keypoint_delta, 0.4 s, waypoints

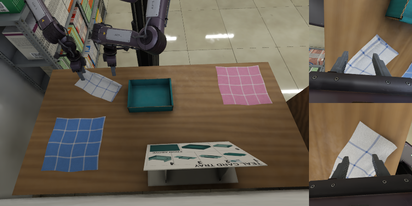R -444 792 615, -1 99 -14, -17 14 98, 53. L -262 791 645, -8 98 -20, 17 -18 -97, 56. Base. Camera 871, -2 88 47, 100 2 0

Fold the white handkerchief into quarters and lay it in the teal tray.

R510504465527503510483498512 L474504507524505510484498498 B500500500
